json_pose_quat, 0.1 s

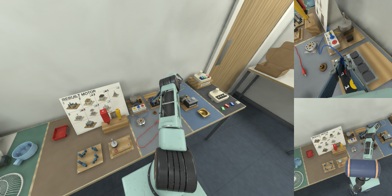R 588 -245 64, 15 64 -75, 97 -24 0, 10. Base. Camera -5 101 758, 65 -30 -70, -41 -91 0
{"arm": {"position": [0.588, -0.245, 0.064], "rotation": [0.220, -0.736, -0.578, -0.276], "gripper": 0.010}, "base": [0.000, 0.000, 0.000]}

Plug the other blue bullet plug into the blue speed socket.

{"arm": {"position": [0.588, -0.246, 0.066], "gripper": 0.023}}
